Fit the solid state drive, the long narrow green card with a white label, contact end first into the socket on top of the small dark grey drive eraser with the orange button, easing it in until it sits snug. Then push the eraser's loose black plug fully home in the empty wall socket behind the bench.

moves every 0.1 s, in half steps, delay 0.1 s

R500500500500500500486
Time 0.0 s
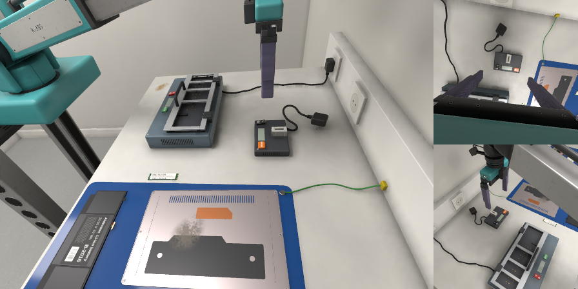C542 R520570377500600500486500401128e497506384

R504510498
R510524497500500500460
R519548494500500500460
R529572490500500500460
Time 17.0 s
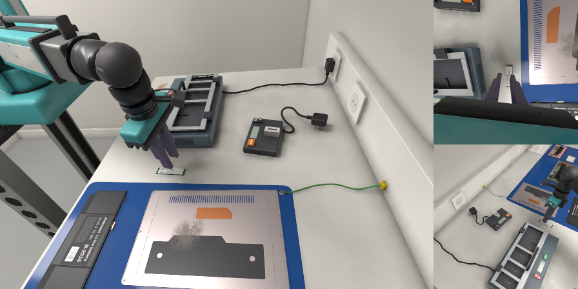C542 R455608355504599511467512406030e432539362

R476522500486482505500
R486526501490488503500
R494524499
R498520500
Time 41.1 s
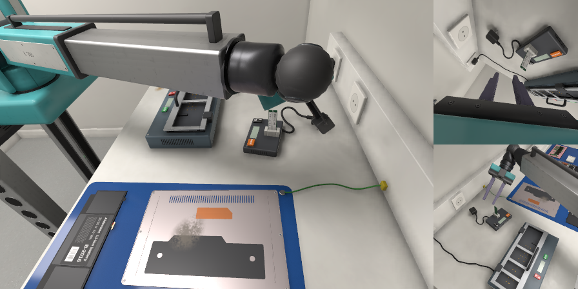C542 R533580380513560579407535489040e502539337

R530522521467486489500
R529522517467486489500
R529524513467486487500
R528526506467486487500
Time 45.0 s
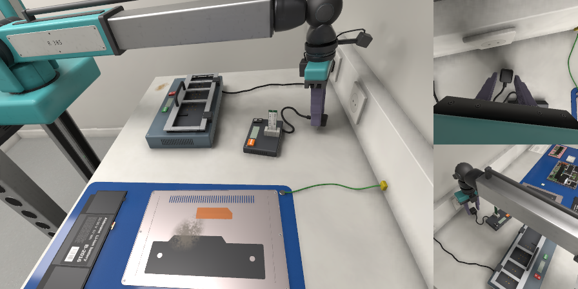C542 R557607383511599496454501411049e525538391

hold
R500500500500500500496
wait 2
R498500500498500500500
R496500502495500494500
R492500503491500485500
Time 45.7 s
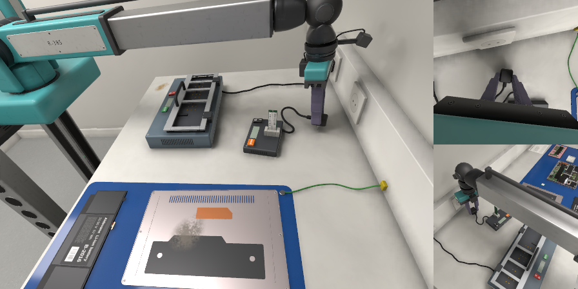C542 R557607383511599495454501411035e525538392

R486502505488500477500
R484502505484500471500
R483504507485500469500
R483504507485500469500
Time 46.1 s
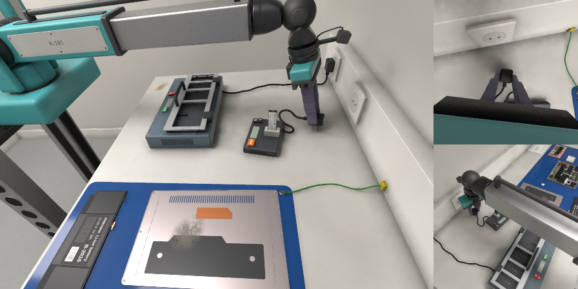C542 R555608383526596487454500411035e512541398

R483506507483500468500
R485508507483500468500
R487506507486500475500
R490506505490500481500
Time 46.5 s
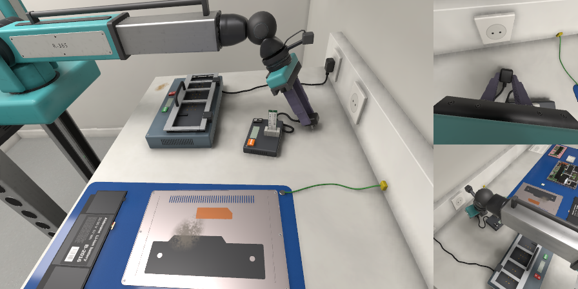C542 R552609385548585476454500411035e494549406

R494504501495500490500
hold
hold
hold
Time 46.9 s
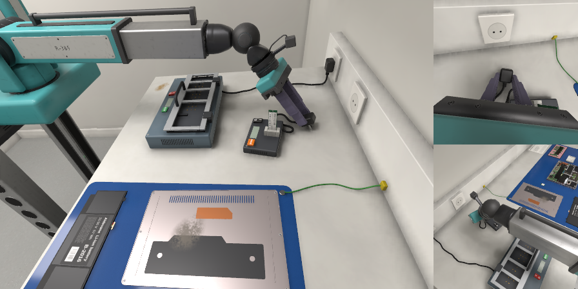C542 R550609385555579472454500411035e487553409

hold
R500504500502500504508
R500506500505500510500
R498510502508500519500
R494512503514500527500
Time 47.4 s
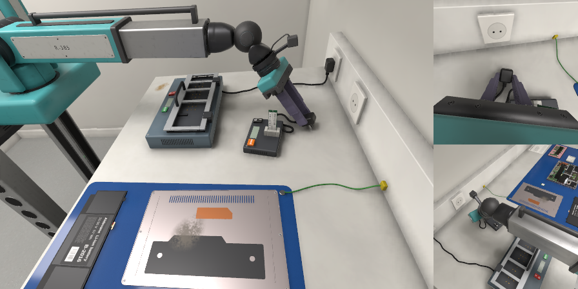C542 R550609385553581473454501411035e489552408

R492514503515500533500
R494514503517500536500
R494512503519500534500
R494512501517500534500
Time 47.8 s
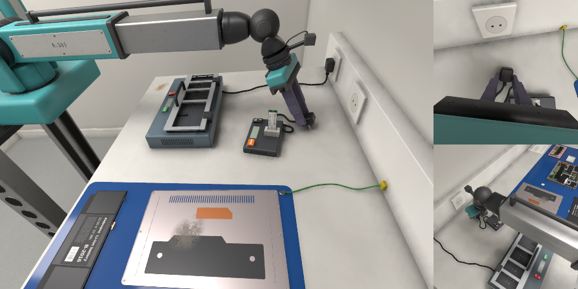C542 R549610386536591481454500411036e499546404

R494512503517500534500
R494512503517500534500
R494514503517500534500
R496512504517500532500
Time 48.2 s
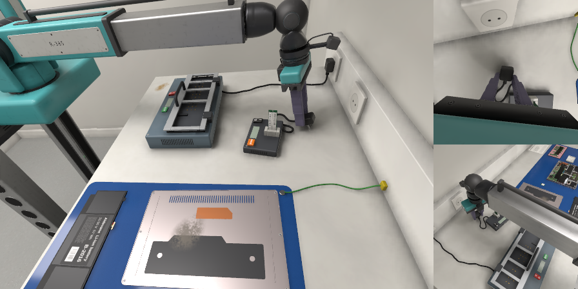C542 R548610386515599492454500411036e513542397

R496512502514500527500
R498510502510500521500
R498510500507500513500
hold
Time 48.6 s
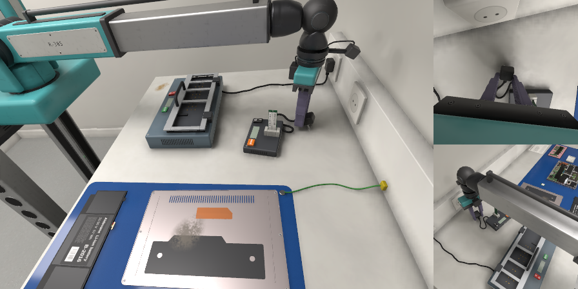C542 R547611387497600501454500411036e525542392

hold
R500508500
hold
hold
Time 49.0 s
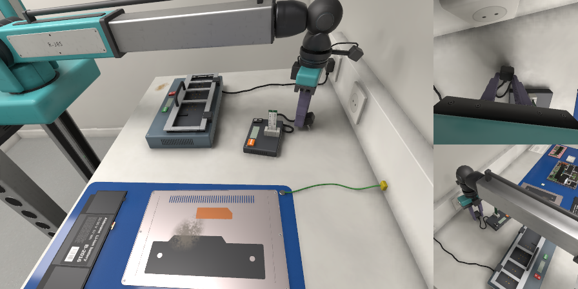C542 R547611387495600503454500411036e526542391

R500508500500500502490
hold
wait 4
R500504500
R500498500
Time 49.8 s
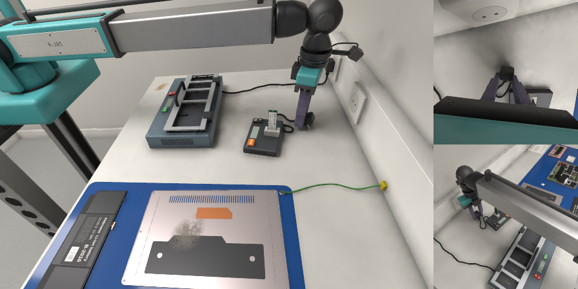C542 R547611387495600503454500411035e526542391

R502490498500498496500
R508480497497496490500
R512480495494494481500
R520488496492492473500
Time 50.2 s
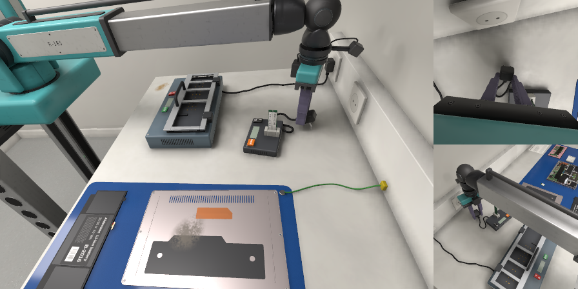C542 R548609387499600501455501411035e525540391

R525494494491490467500
R527494494491490465500
R527496494489490465500
R527496494489490465500
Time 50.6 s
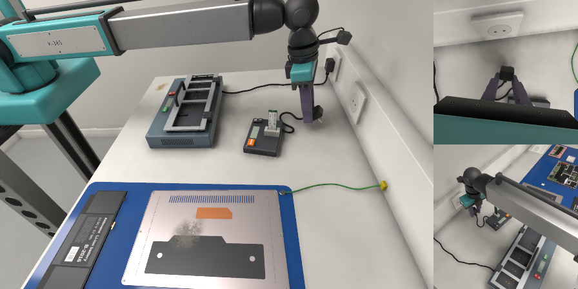C542 R553607385522597496462505408035e515539394

R527496494489488465500
R527494494489490465500
R525494494489490465500
R524492496489490465500
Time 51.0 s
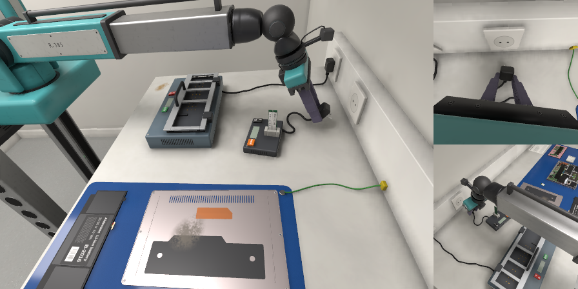C542 R559606384546588491471506405035e504544396

R524492496489490463500
R524488496489490463500
R524488498489490465500
R524488500489490465500
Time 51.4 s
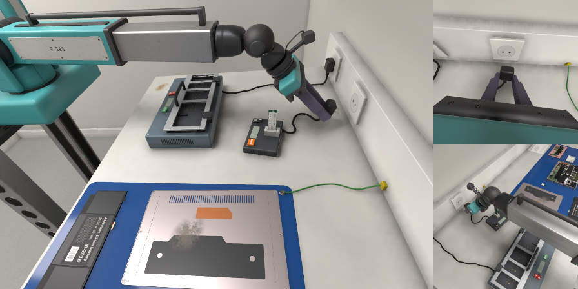C542 R564604384567573489479504402035e493551397

R522488500489492467500
R520490498490494471500
R518492496492496479500
R514496497495498488500
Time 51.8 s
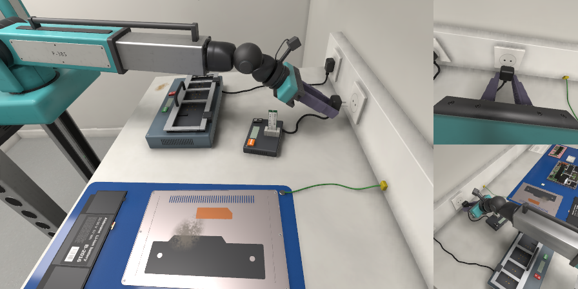C542 R568602383582556488485501401035e487559398

R510498499
hold
hold
hold
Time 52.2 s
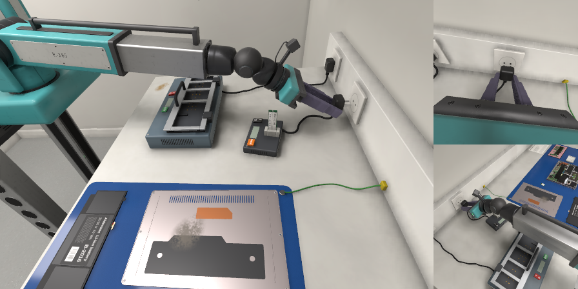C542 R570601383584553488486500401035e487562398

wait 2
R506500501
R510500499500498500500
R516500497
R520500496
R522500496
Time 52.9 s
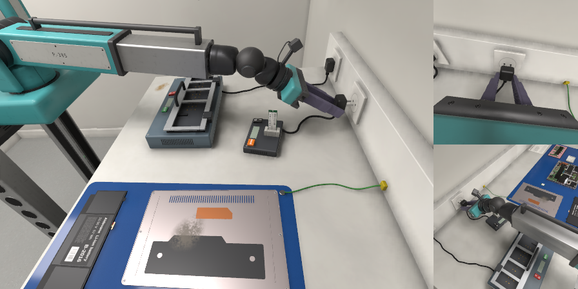C542 R571601383584553489487500401035e489561397

R522500498
R522500498
R526500496
R528500496
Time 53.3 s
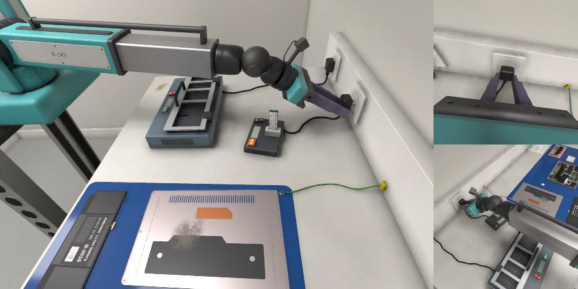C542 R575601382584554489487500401035e492561396

R530500497
R532500497
R535500495
hold
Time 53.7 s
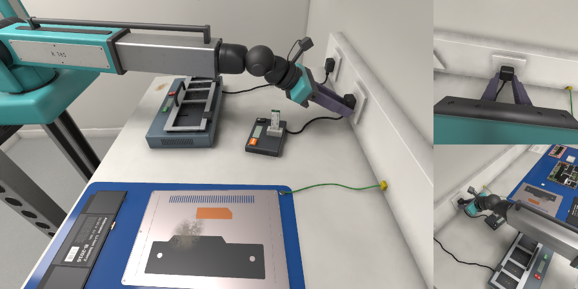C542 R577601382583554489487500401035e495561396

hold
hold
hold
R518500498
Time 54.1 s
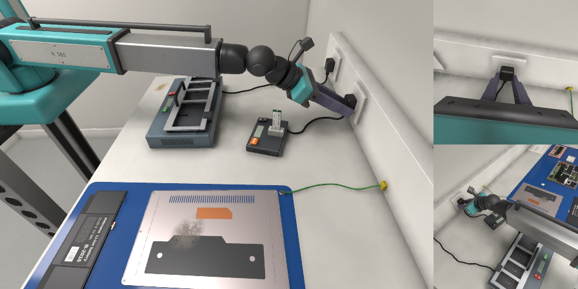C542 R577601382583554489487500401035e495561396

R508500499500500498529
hold
R506500499
hold
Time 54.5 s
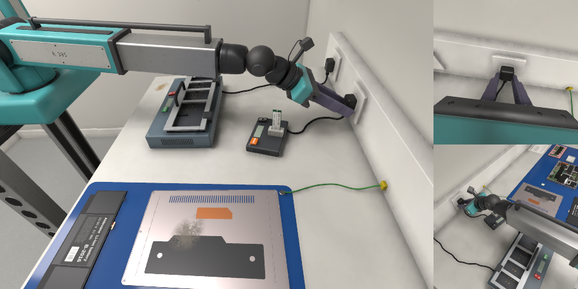C542 R577601382583554489487500401037e494561396

R504502500
hold
R498498502
R492494501
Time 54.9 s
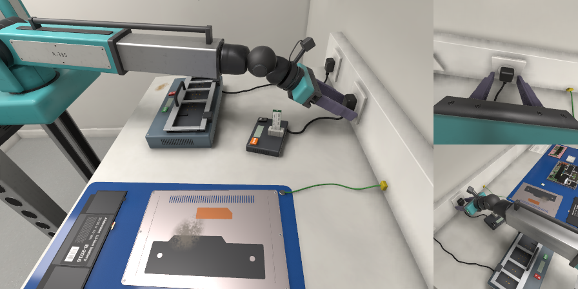C542 R578601382584553489487500401064e495561396

R482484502500500500504
R468464503
R457446504500500500510
R451432506
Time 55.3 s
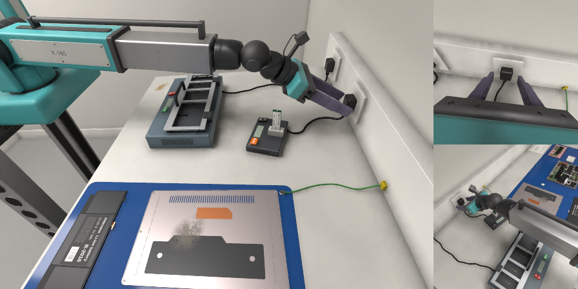C542 R573596383584553489487500401074e491558396

R453426506500500500503
R461438505
R474458504
R488478501
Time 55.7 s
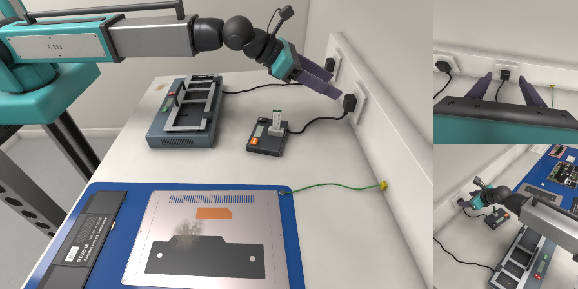C542 R564583384584553489487500401077e482546398

hold
hold
hold
hold
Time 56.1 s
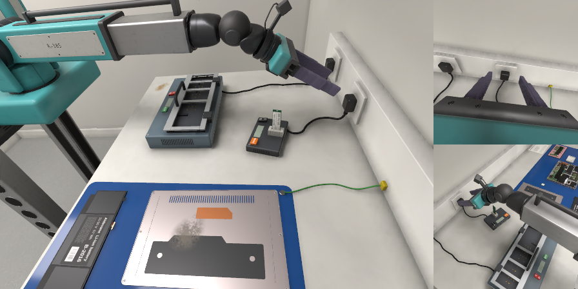C542 R563581384584553489487500401077e480544398

hold
hold
hold
hold
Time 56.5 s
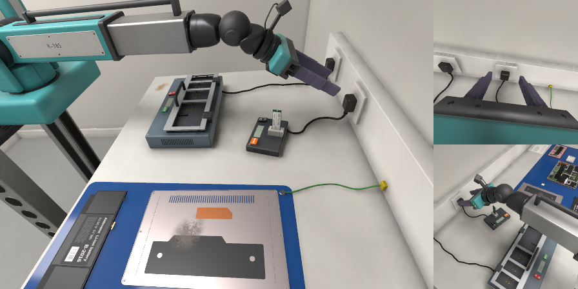C542 R563581384584553489487500401077e480544398

hold
hold
hold
hold
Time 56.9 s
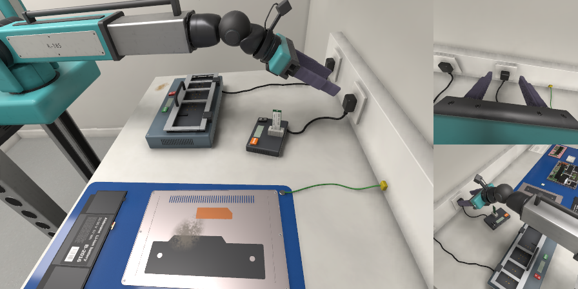C542 R563581384584553489487500401077e480544398

done
